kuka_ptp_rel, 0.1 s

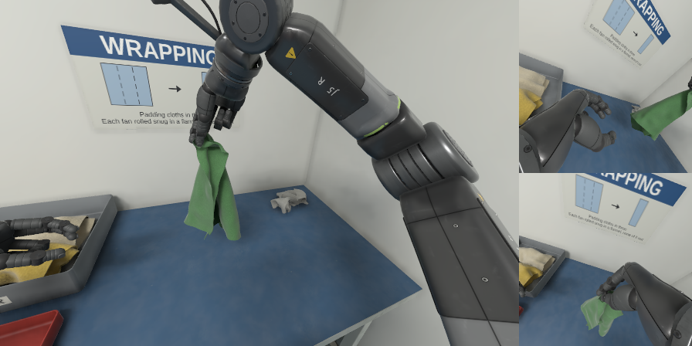R joints 130 28 -71 86 -95 93 -106, 541 -58 1174, 5 34 -94, 99 -13 0, 0, tips 11 47 123, 25 50 126, 6 60 124, -10 43 56, -22 41 51. L joints 64 72 -44 114 112 -31 50, 519 186 1002, 1 -95 -31, -100 -1 0, 32, tips 15 -23 124, 24 -70 126, 7 -70 126, -10 -40 66, -22 -39 59. Torso joints 167. Base. Head -22 16. Camera 179 -34 1277, 82 -36 -44, -37 -93 7

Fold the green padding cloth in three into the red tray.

R: PTP_REL {A1 0.09, A2 0.02, A3 0.03, A4 0.06, A5 0.04, A6 0.05, A7 0.05}
L: PTP_REL {A1 0.02, A2 0.09, A3 -0.02, A4 0.11, A5 0.00, A6 0.07, A7 0.04}
